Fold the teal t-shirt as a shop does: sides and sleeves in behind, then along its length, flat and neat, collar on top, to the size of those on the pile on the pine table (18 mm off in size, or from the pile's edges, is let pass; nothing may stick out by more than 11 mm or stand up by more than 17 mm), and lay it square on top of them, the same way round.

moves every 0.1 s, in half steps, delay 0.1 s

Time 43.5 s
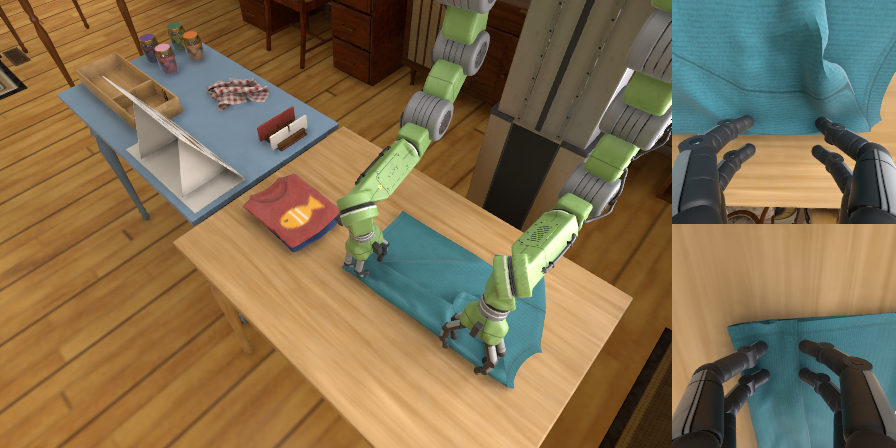C551 R504734411512598513569483570034t518475646i518525646m482525647r482475646e541661466 L556734349482597482571500429067t518542647i518458647m482458647r482542647e623674414

R497498498 L492498490
R498498496 L491498492
R498500496 L489498491
R497500498 L491500492
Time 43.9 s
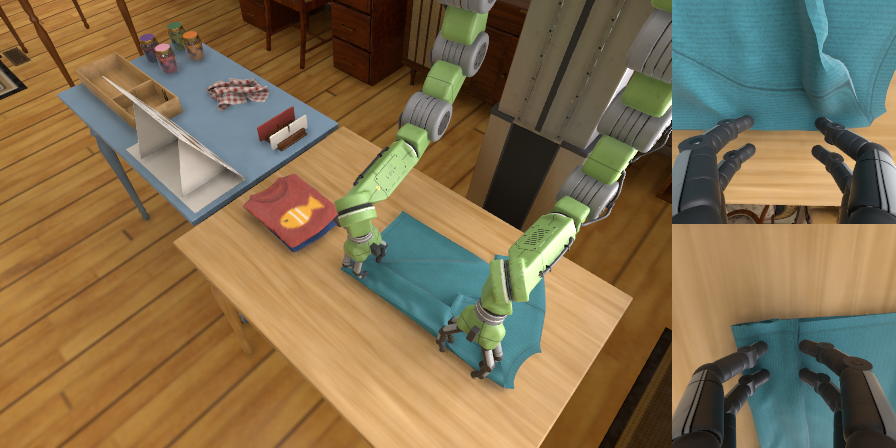C551 R503734410512598513569483570034t518475646i518525646m482525647r482475646e540661465 L554734346481597482571500429067t518542647i518458647m482458647r482542647e620674412

R498498499 L496500495
R500498500
L500498500
hold
Rt500501500i500499500m500499500r500501500 Lt500498500i500502500m500502500r500498500
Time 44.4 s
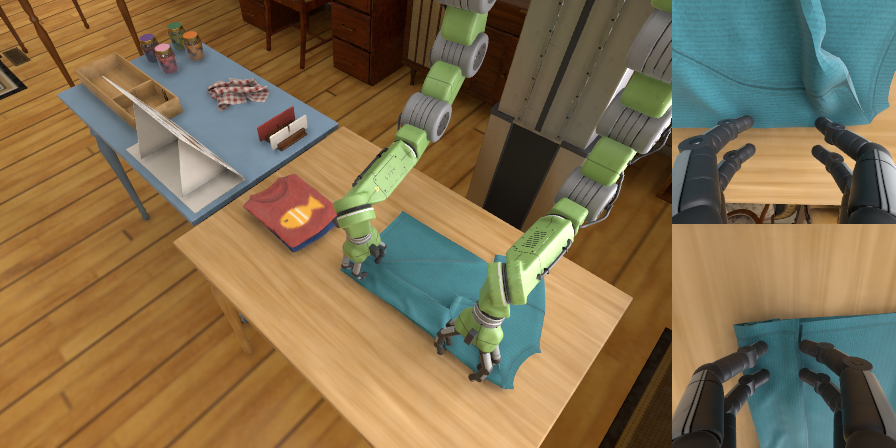C551 R503734410512598513569483570034t518475646i518525646m482525647r482475646e540661464 L553734345481597482571501429067t518542647i518458647m482458647r482542647e620674411

R504498505t500505500i500495500m500495500r500505500 L502488501t500493500i500507500m500507500r500493500
R509498508 L502474501t500488500i500512500m500512500r500488500
R507490507t500505500i500495500m500495500r500505500 L510470511498502499500t500488500i500512500m500512500r500488500
R504478505i500497499m500496499r500503499 L519476522499508497500t500488500i500512500m500512500r500488500
